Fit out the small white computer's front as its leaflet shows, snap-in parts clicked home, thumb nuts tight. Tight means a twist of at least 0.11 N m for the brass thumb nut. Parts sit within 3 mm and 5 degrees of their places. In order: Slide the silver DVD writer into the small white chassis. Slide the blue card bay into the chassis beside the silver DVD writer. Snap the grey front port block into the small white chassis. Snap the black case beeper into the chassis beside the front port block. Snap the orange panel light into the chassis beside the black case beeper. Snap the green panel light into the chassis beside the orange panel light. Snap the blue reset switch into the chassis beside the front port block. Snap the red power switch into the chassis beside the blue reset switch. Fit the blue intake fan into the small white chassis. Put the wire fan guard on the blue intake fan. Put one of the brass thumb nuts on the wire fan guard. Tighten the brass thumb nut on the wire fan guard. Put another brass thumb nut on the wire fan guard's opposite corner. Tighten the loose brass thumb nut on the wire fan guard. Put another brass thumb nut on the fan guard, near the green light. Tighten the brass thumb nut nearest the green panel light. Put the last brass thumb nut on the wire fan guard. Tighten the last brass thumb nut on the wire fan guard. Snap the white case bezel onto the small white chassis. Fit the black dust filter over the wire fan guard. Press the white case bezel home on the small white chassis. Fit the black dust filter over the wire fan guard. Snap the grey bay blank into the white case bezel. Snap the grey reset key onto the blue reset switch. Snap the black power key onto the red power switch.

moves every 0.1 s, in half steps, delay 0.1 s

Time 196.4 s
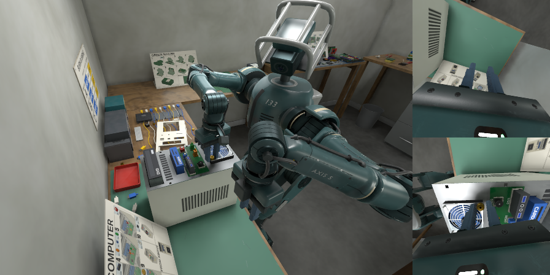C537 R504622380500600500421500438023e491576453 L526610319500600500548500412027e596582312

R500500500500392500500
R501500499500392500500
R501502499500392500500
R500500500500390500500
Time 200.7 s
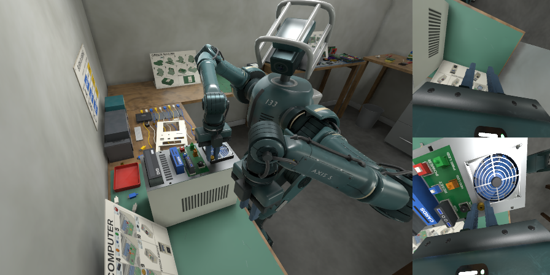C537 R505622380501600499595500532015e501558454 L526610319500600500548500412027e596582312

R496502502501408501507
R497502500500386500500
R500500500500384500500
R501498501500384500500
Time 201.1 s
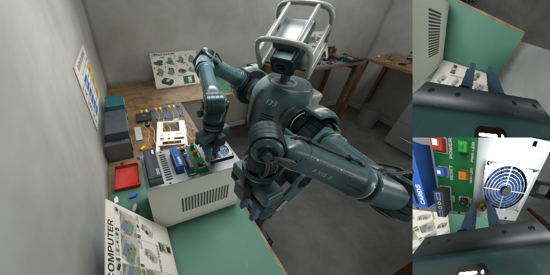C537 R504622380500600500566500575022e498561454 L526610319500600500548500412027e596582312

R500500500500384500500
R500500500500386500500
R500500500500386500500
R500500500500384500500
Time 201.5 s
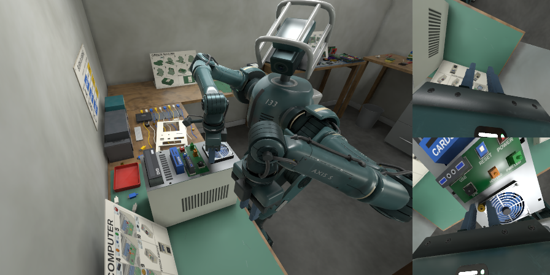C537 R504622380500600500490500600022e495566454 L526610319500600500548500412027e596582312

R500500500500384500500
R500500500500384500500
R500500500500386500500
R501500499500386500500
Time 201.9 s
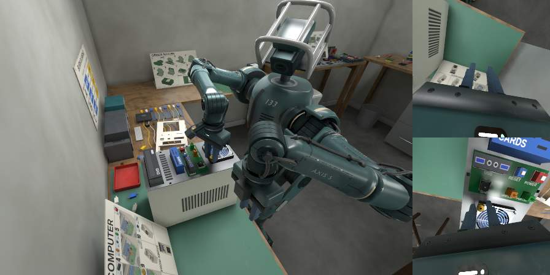C537 R504622380500600500420500560022e492571454 L526610319500600500548500412027e596582312

R500500500500386500500
R500500500500384500500
R500500500500384500500
R500500500500384500500
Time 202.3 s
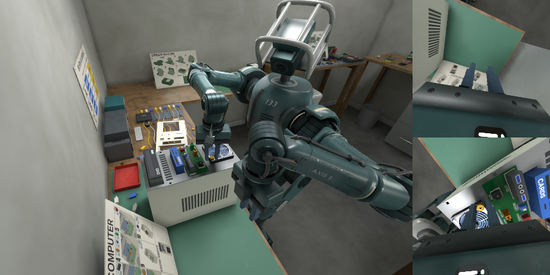C537 R504622380500600500402500482022e491575453 L526610319500600500548500412027e596582312

R501500499500384500500
R500500500500386500500
R500500500500386500500
R500500500500384500500
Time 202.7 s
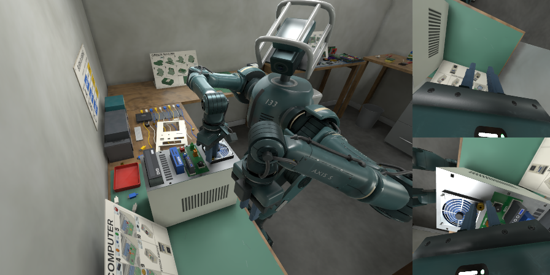C537 R504622380500600500446500416022e490578453 L526610319500600500548500412027e596582312

R501500499500384500500
R501500499500384500500
R500500500500384500500
R500500500499386501500
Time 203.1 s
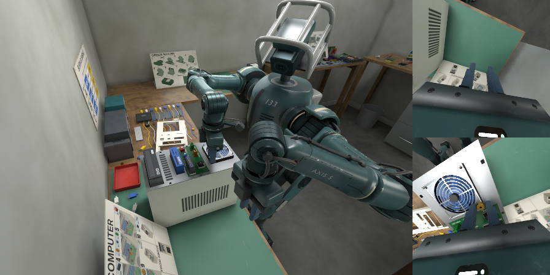C537 R504622380500600500526500403022e490581452 L526610319500600500548500412027e596582312

R500500500499386501500
R500500500501386501500
R500500500501400501485
R500500500500476500500
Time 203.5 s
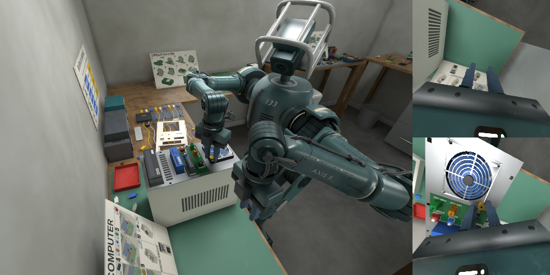C537 R504622380500600499588500453022e489583452 L526610319500600500548500412027e596582312

R500500500500560500500
R499500501500606500500
R499500501500616500500
R499500501500616500500
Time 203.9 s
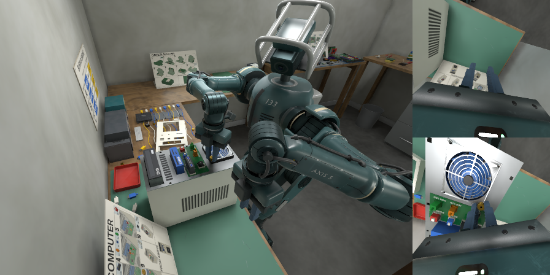C537 R504622380500600500577500436015e489582452 L526610319500600500548500412027e596582312

R500500500500616500500e503484503
R500500500500616500500
R500500500500616500500
R500500500500616500500
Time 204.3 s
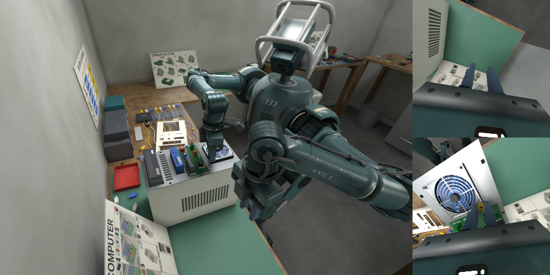C537 R504622380500600500505500400015e490579452 L526610319500600500548500412027e596582312

R500500500499616499500
R500500497499616499500
R500500497500616500500
R500500497500616500500
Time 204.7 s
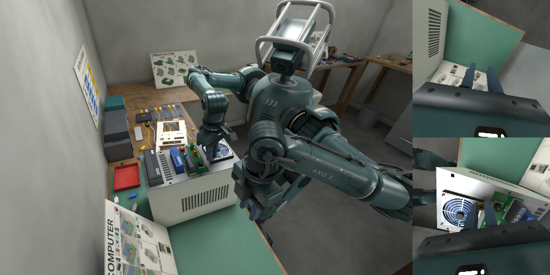C537 R504622380500600500430500429015e490577453 L526610319500600500548500412027e596582312

R500500497500616500500
R497500497499616501500e507478504
R497500497499616501500
R497500497499616501500
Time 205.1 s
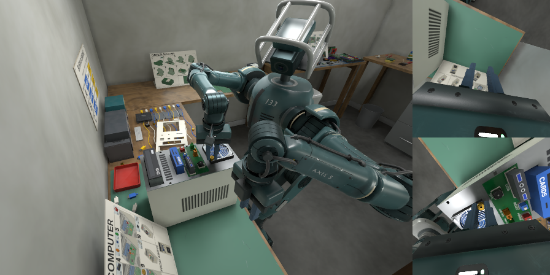C537 R504622380500600500400500504015e491574453 L526610319500600500548500412027e596582312

R497502497499616501500
R496502496499618501500
R494502497500616500500
R494502497500616500500
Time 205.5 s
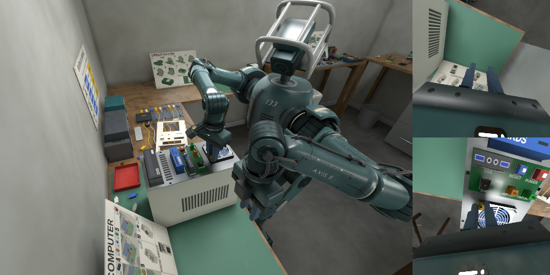C537 R505622380500600500435500576015e493570454 L526610319500600500548500412027e596582312

R494502497500618503500
R494502500500618503500
R494502500500610503500
R494502500500572500500
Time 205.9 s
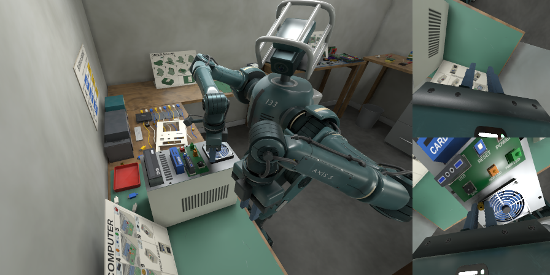C537 R505622380500600500512500599015e495566454 L526610319500600500548500412027e596582312

R497502500500530500500
R497502500
hold
R497502500501506501500
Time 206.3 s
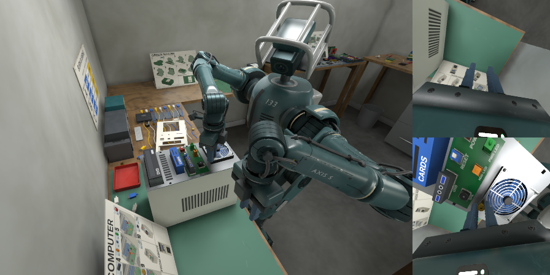C537 R504622380500600500542500591015e496564454 L526610319500600500548500412027e596582312

R497502500501530501500
R497502500500556500500e511482500
R499502499500570500500
R499502499499568501500
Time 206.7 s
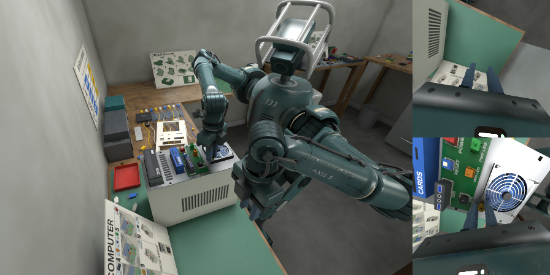C537 R504622380500600500564500577016e497562454 L526610319500600500548500412027e596582312

R500502497499544501500
R499502499500518500500
hold
hold
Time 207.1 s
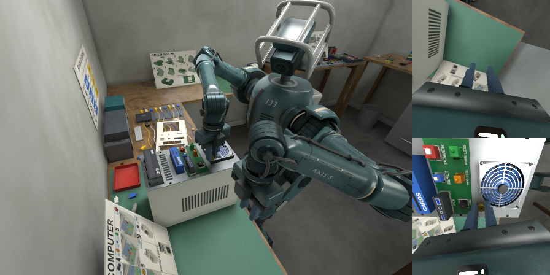C537 R504622380500600500582500557015e499560454 L526610319500600500548500412027e596582312

R500500500
hold
hold
hold
R500500500500500500510
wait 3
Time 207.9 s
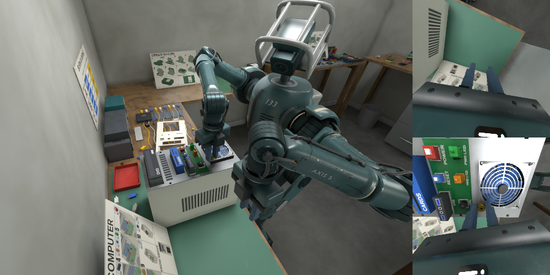C537 R504622380500600500582500557023e499560454 L526610319500600500548500412027e596582312

hold
hold
R497474500
R493452504500500500508
R481452529500496500500
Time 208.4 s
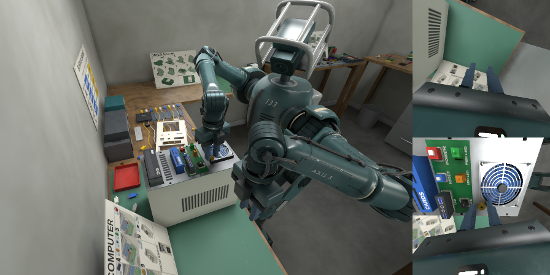C537 R504619380500600500582500557025e499559454 L526610319500600500548500412027e596582312

R465472558500492500500
R450488580500488500500
R444496590500488500500
R444502595500488500500
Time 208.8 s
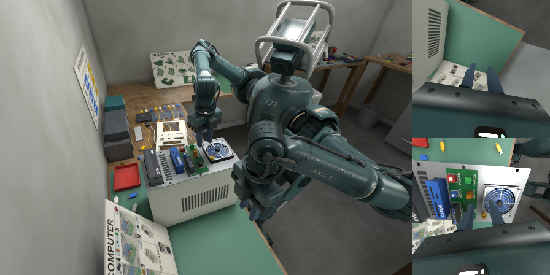C537 R496613393500600500578500562033e495556465 L526610319500600500548500412027e596582312

R442506597500488500500
R442516594500486500500
R444526592501486499500
R445536591503486500500
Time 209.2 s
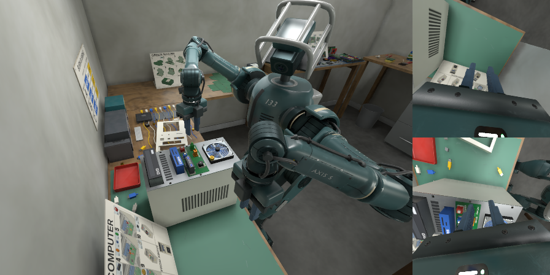C537 R485616413500600499572501569033e488557485 L526610319500600500548500412027e596582312

R446540590503486500500
R445542588500486500500
R445542588500486500500
R446544590500486500500
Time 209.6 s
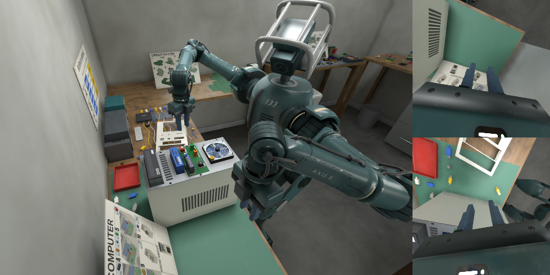C537 R473624431500600499565501576033e484563503 L526610319500600500548500412027e596582312

R448542588501488501500
R446542587501488501500e508530568
R446542587500486500500e512530566
R446542587500486500500
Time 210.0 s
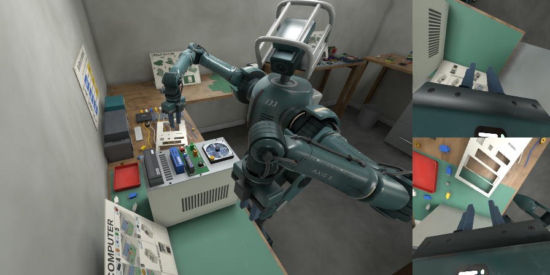C537 R462633450500600499557500582033e484570519 L526610319500600500548500412027e596582312

R446542590500488500500
R446544590501488501500
R446544590501486501500
R446542587501486499500
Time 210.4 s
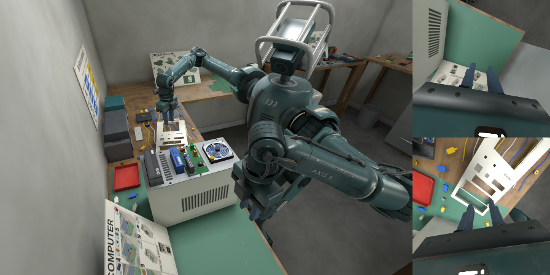C537 R451642468500600499549501587033e488578532 L526610319500600500548500412027e596582312

R446542587500488500500
R445542588500488500500e515524531
R446542590501486501500e514516524
R446542587501486501500
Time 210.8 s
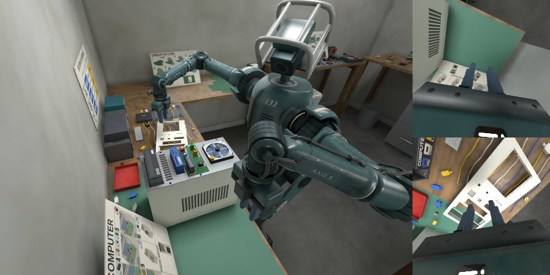C537 R440651487501600499541501591033e491585540 L526610319500600500548500412027e596582312

R446542587500486500500
R446542590500488500500
R446542590501486501500
R446542587500486503500
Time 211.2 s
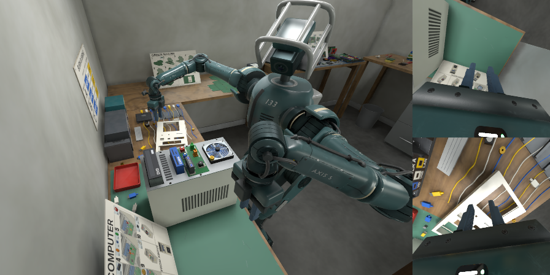C537 R429660505501600499532500595033e492589542 L526610319500600500548500412027e596582312

R446542587499486501500
R446542584500486500500
R450542580501486501500
R462542558501490501500
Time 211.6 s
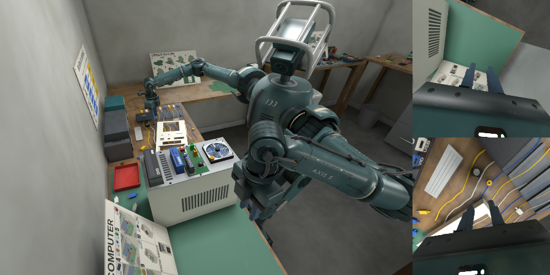C537 R418669523501600499522501598033e489595540 L526610319500600500548500412027e596582312

R477540536501494501500
R488524516
hold
R499500499
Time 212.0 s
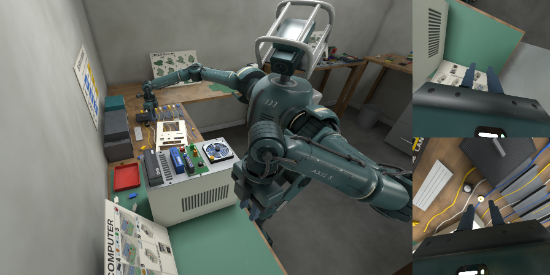C537 R414675531501600500518500598033e486600535 L526610319500600500548500412027e596582312

hold
hold
hold
R500508500500490500500
R500516500500480500500
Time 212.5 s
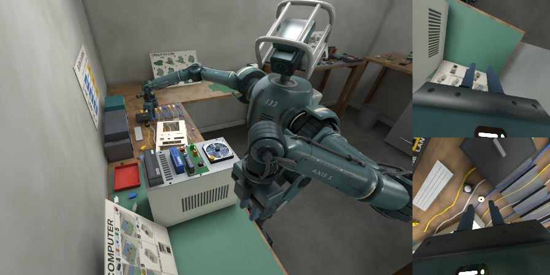C537 R414675531500600500518500598033e486600535 L526610319500600500548500412027e596582312

R499522499499474501500
R500524497499472501500
R501526499500474500500
R499526499500480500500
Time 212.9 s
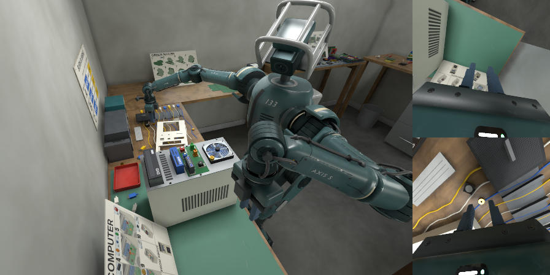C537 R414679530500600500502500600033e486602534 L526610319500600500548500412027e596582312

R499530499500488500500
R500532500
R500522500
hold
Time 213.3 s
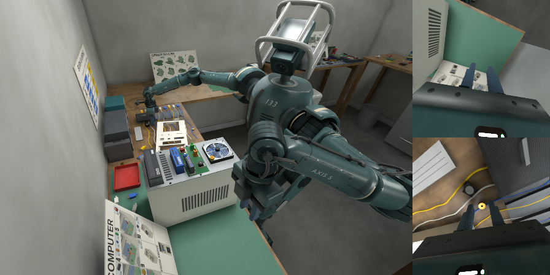C537 R414685530500600500492500600033e485606532 L526610319500600500548500412027e596582312

R500500500
R500500500500500500475
hold
hold
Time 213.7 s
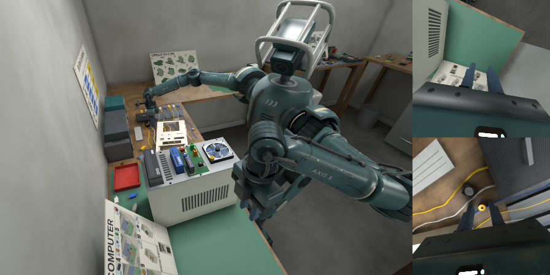C537 R414686530500600500492500600030e484606532 L526610319500600500548500412027e596582312

hold
hold
hold
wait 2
R501464501
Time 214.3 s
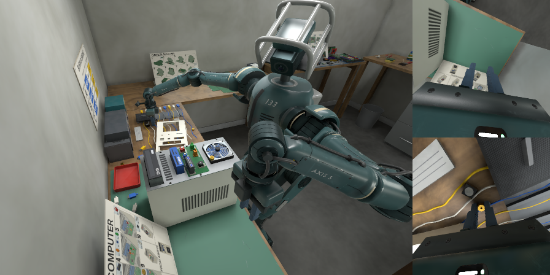C537 R414686530500600500492500600016e484606532 L526610319500600500548500412027e596582312

R503428497e511454524
R516406482500492500500
R533412462500482500500
R549432442499472499500
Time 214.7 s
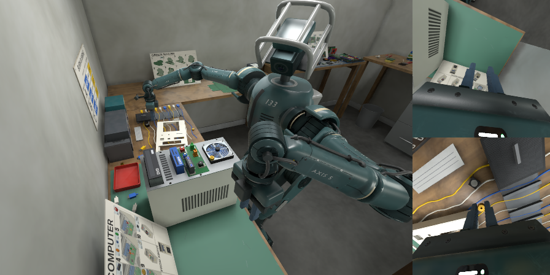C537 R416672528500600500488500599016e487599536 L526610319500600500548500412027e596582312

R561452429500464497500
R569464420500460497500
R569464417500458500500
R571464416499458499500
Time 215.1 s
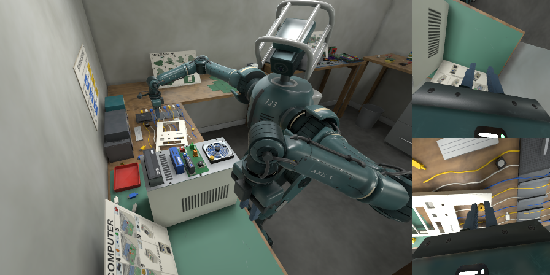C537 R429662513500600500463500593016e493592545 L526610319500600500548500412027e596582312

R571464416499458499500e510480507
R571464416500458497500
R571464416500458497500
R571464416499458499500
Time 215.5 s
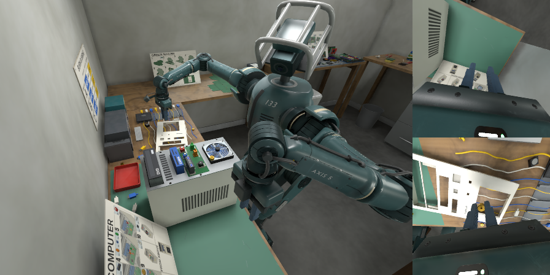C537 R443655495500600500437500578016e496589547 L526610319500600500548500412027e596582312

R565466421500462500500
R546476445500472500500
R528484464500482497500
R537480455499478499500
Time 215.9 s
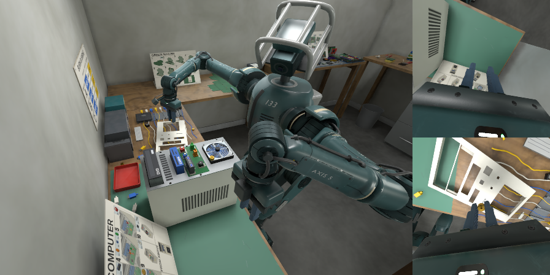C537 R454649482500600500421500561016e494586544 L526610319500600500548500412027e596582312

R556470432500468500500e481474468
R568464418500460500500e477466460
R571462416499458499500
R571464418499460499500
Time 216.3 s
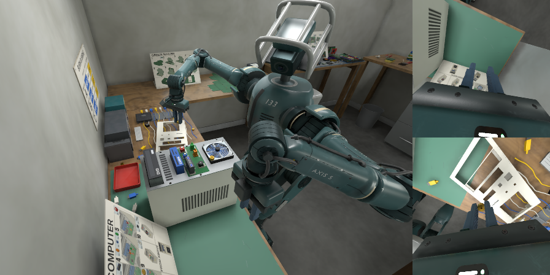C537 R466642468500600500409500540016e491581539 L526610319500600500548500412027e596582312

R569464417500460500500
R569464417501458499500
R569464417500458497500e479462423
R569464417499460499500
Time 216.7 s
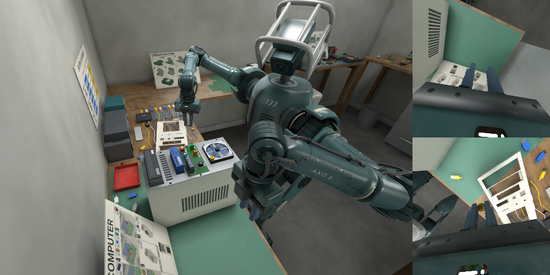C537 R480635450500600501401500512016e485575526 L526610319501600500548500412027e596582312

R569462417497460500500
R569462417500460500500
R569464417500460500500
R569464417499458499500e504470405
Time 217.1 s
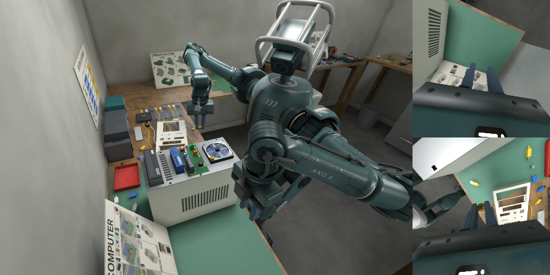C537 R495627433500600501402500483016e483568509 L526610319500600500548500412027e596582312

R565466421499460499500
R546476445499472499500
R530484465500482500500
R535480456500478500500
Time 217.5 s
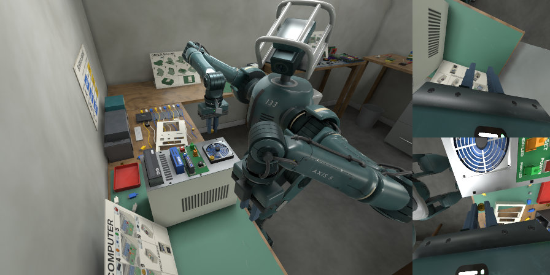C537 R506621419500600500409500460016e484563491 L526610319500600500548500412027e596582312

R552472436500470500500
R552482439500472500500
R537496458499480499500
R515502481499490499500
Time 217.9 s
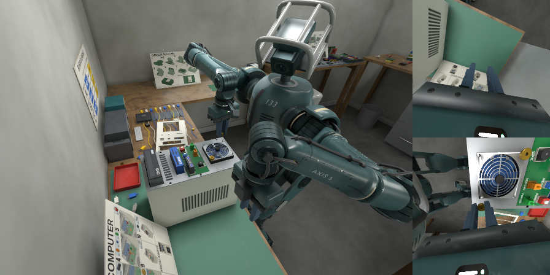C537 R515617408500600501418500443016e487561478 L526610319500600500548500412027e596582312

R504502493
hold
hold
R499510501499500501500
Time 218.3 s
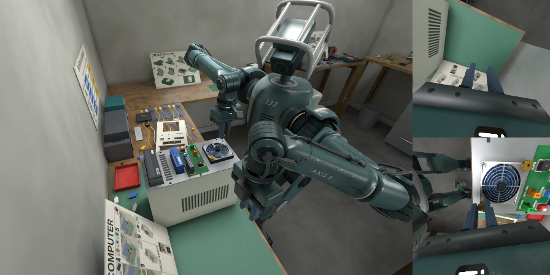C537 R517617406500600500419500441016e487561475 L526610319500600500548500412027e596582312

R500520503
R501524501
R500522500
hold
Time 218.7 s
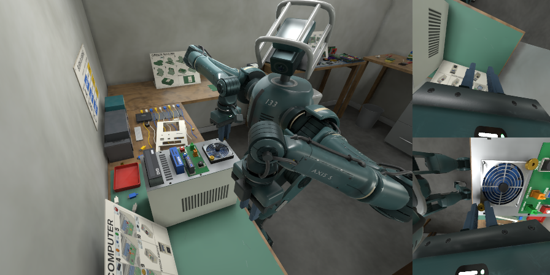C537 R517621406499600500419499441016e487562475 L526610319500600500548500412027e596582312

R500504500
hold
hold
R500500500
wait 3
R500500500500500500510
R500500500500500500508
hold
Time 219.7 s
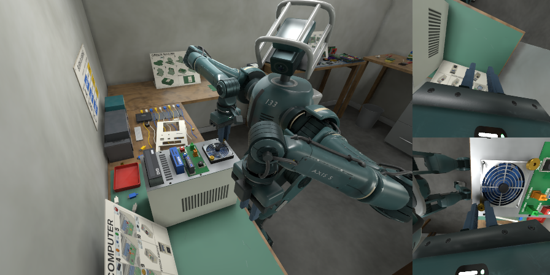C537 R516621406499600500419499441016e486563474 L526610319500600500548500412027e596582312

hold
hold
R499504501
R499504501500498500487
R499504501
